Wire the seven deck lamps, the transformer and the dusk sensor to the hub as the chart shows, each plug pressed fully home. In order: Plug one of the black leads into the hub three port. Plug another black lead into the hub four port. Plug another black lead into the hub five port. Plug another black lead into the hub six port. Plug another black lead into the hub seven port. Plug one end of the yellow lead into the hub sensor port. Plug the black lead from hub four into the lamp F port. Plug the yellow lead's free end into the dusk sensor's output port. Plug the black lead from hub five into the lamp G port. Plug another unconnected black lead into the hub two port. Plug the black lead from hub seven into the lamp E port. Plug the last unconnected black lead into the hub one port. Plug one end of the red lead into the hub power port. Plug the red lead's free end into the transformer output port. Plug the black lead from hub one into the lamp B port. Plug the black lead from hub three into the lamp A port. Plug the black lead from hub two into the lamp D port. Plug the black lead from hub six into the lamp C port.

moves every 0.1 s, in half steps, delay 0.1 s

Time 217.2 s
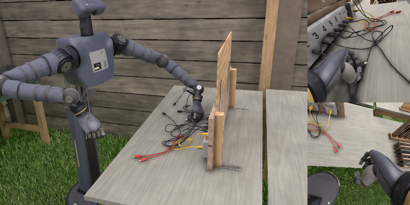C522 R428660547497591542573531439014t518527606i517567608m506543574r490540566l479539560e332595546 L551708669457590490473498596001t518466606i519444608m506455563r490458557l478459552e511624733

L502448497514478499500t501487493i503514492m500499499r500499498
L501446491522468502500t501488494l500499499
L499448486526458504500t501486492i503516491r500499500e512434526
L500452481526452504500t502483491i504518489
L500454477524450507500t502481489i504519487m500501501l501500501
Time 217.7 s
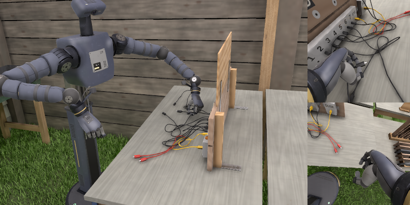C522 R428660547497591542573530439014t518527606i517567608m506543574r490540566l479539560e332595546 L551695667458590494451483586002t518466607i518444609m506454562r490457555l477458550e513610742

L500456472520448510500t503479487i505521485
L502460469519448511500t502480488
L499464467514446511500t503479487r500501500
L498466464513446510500i505522484
L499468462508446510500
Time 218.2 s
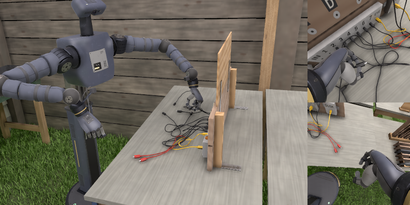C522 R428660547497591542573530439014t518527606i517567608m506543574r490540566l479539560e332595546 L551683659454588488421465550001t517466606i518444609m506455563r490456556l478458551e516600740

L503470460507444509500e514482473
L503474460505444508500
L502476457501444505500
L499478458499444502500
L501478456498444499500
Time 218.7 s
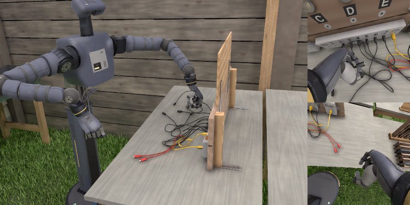C522 R428660547497591542573530439014t518527606i517567608m506543574r490540566l479539560e332595546 L551676649457586472410457508001t518466606i519444609m506455563r490457556l478458551e519597734

L503478455499442497500t502480488i504520486
L504482454501442494500t502483491i504517489r500500499e512496452
L504484454501442491500t502481489i504519487e513498438
L505484452502440489500t503479487i505521485e511502430
L507486453504440486500t503480488i505520486e510502417
